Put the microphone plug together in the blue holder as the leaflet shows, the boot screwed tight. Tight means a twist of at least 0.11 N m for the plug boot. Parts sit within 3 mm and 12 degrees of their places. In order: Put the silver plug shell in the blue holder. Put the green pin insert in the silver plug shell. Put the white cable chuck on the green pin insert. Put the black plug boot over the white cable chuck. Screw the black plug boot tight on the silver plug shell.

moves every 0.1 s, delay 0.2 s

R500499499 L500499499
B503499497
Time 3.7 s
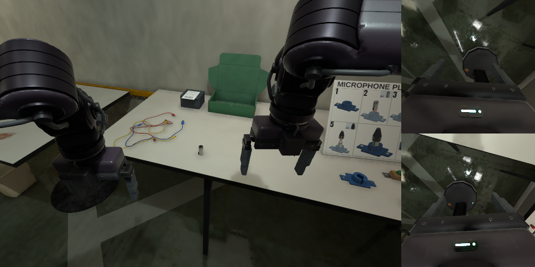C536 R541570317500600500600500500110e598499269 L450584311500600500600500500110e393510263

B511497489
B521494478
B530491468
B538489460
B544487454
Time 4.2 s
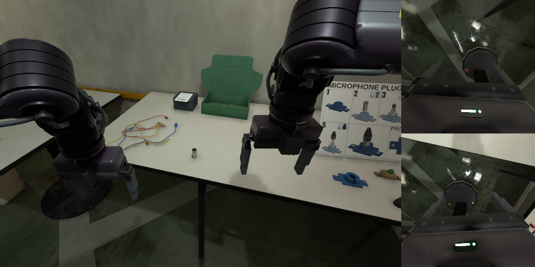C535 R541570318500600500600500500110e598499270 L450584312501600500600499500110e394510265

B547485450
R501499497 B548485450
B546486451
L501499498 B542487455
B536489462
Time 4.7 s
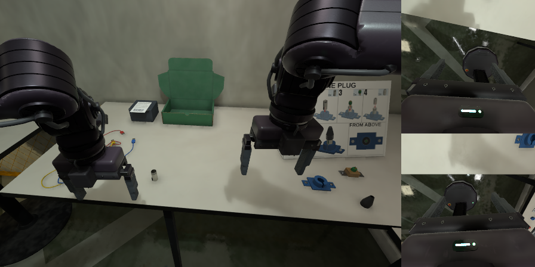C536 R541570317500600500600500500110e597499268 L450584311500600500600500500110e393510263

B528491470
B518494480
B508498491
hold
hold
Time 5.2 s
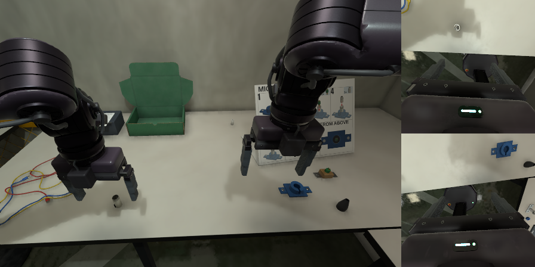C536 R540570316500600499600500500110e597499267 L450584310500600500600500500110e392510262

hold
hold
hold
hold
hold
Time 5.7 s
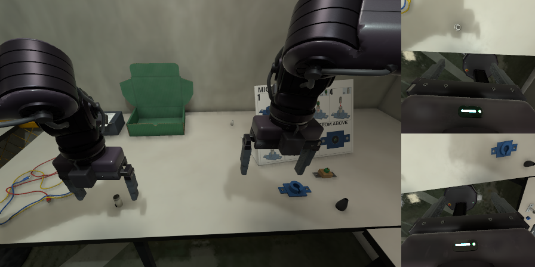C536 R541570317500600500600500500110e597499268 L450584311500600500600500500110e393510263

hold
hold
L499501501500505500460e503495499
L498503503500512500460e506490497
L497506505500520501460e508487496
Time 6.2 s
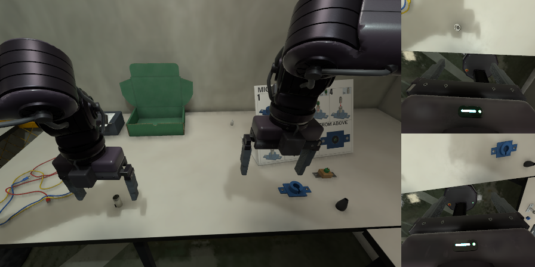C536 R541570317500600500600500500110e598499269 L450584311500600500600500497110e393509263

L496508507500527500500e508490498
L494509510500533500500e505496502
L493511511501537500460
L493512511501538500460
L493511511500537500472
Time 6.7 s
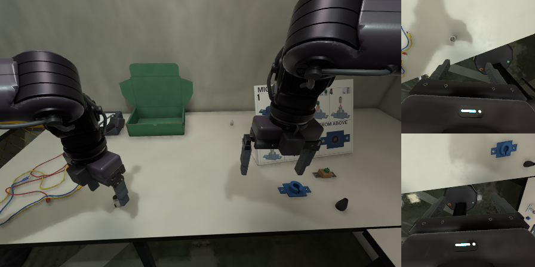C536 R541570317500600500600500500110e597499269 L447589316500600500584500446072e396505263

L494511510500538500500
L494511511501538500500
L494511511500538500500
L493511511500538500500e502507510
L493511511501537500500
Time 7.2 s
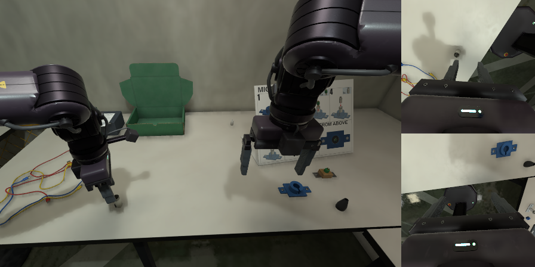C536 R541570317500600500600500500110e598499269 L443596323500600500527500404044e397507266

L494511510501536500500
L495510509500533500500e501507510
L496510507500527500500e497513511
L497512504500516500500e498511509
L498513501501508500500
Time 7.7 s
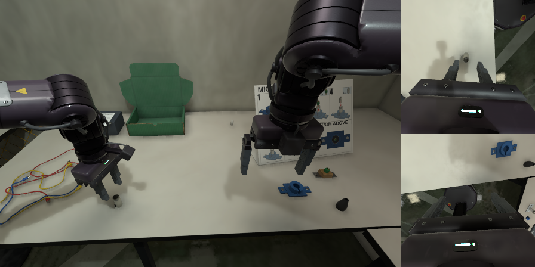C536 R541570317500600500600500500110e597499268 L440602328501600500465500406044e397511270

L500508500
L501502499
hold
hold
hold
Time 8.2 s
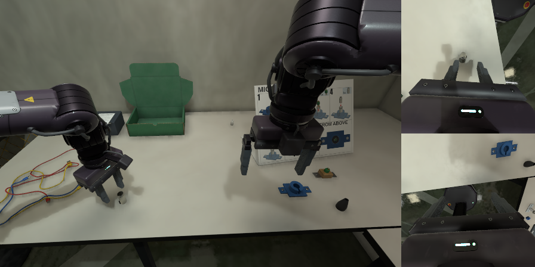C536 R541570317500600500600500500110e598499268 L439606329501600500458501409044e396513272

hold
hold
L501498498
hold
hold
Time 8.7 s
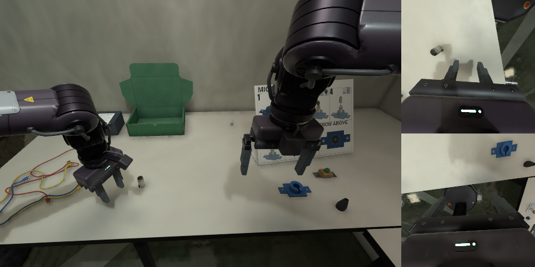C536 R541570317500600500600500500110e598499268 L440606329501600500459501409044e396513271

hold
L506500507499500501500
L512501516
L520501526
L524501531
L523501530
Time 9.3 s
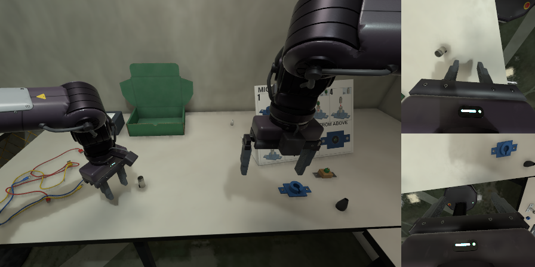C536 R541570317500600500600500500110e598499269 L443606334500600499459499409044e403513278

L518501523
L511499514e513507513
L505499506e504508508
hold
L500500500
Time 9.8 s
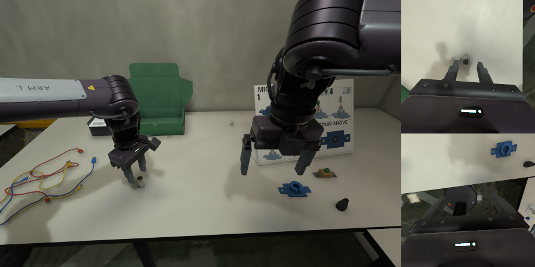C536 R540570317500600500600500500110e597499268 L452607346500600499459499409044e412515287

hold
hold
L500499499
hold
L500500499500500500490
